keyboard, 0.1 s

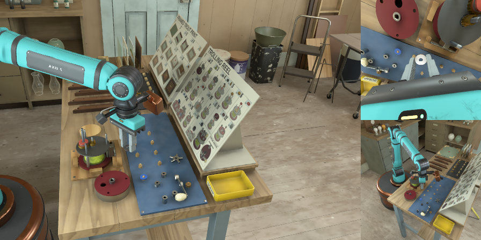R -132 654 842, 0 100 -1, -78 1 63, 28. Camera 742, 3 54 84, 100 -6 0

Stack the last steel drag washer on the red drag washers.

> a19 r13 w1 x28
